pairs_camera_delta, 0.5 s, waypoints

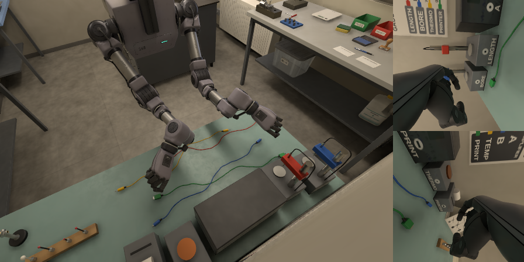R -172 196 712, -70 63 34, 24 65 -72, 15, tips 15 25 108, 23 67 110, 5 44 74, -11 40 66, -27 38 59. L 356 -11 842, 81 27 51, -24 -65 72, 15, tips 16 -25 108, 23 -68 110, 5 -44 74, -11 -40 66, -27 -38 60. Base. Camera 815, -5 -62 -78

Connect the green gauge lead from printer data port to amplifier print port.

R: position x=+2 y=+70 z=+83 thumb thumb_x=+0 thumb_y=+0 thumb_z=+0 index index_x=+0 index_y=+1 index_z=-1 middle middle_x=+0 middle_y=+0 middle_z=+0 ring ring_x=+0 ring_y=+0 ring_z=+0 little little_x=+0 little_y=+0 little_z=+0 | L: position x=+5 y=+60 z=+77 thumb thumb_x=+0 thumb_y=+0 thumb_z=+0 index index_x=+0 index_y=-1 index_z=+0 middle middle_x=+0 middle_y=+0 middle_z=+0 ring ring_x=+0 ring_y=+0 ring_z=+0 little little_x=+0 little_y=+0 little_z=+1
